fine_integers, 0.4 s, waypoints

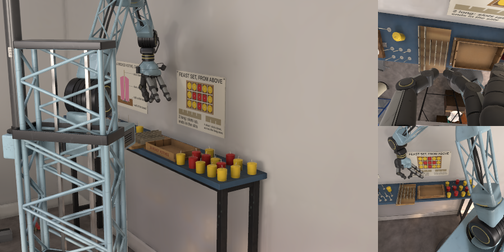R 715 21 231, 1 0 -100, -60 -80 0, 9, tips 0 -17 176, 30 121 160, 0 15 178, -30 120 161. Camera -1497 -778 609, 94 26 -22, 26 -97 0
71529,2062,23050,-29780,9918,-100,851,0,-1694,17573,3034,12100,16030,0,1487,17784,-3034,12031,16089

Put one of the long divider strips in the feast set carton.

72482,3319,21239,-31191,3889,-137,893,0,-1685,17593,3034,12504,15642,0,1538,17856,-3034,12279,15833
